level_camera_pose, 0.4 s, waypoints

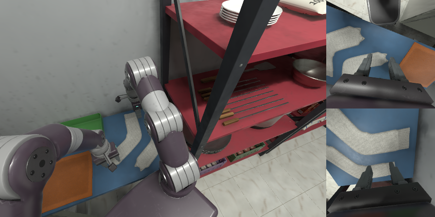R -153 667 536, 1 100 -3, -35 3 94, 48. L -241 662 239, 1 100 2, -87 2 -49, 48. Base. Camera 1624, 0 76 65, 100 0 0
R462667384501600497465503594048 L440665310501600502413502451048 B500500500

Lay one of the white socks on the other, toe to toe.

R477683404503600493463508592048 L467683315504600506444507418048
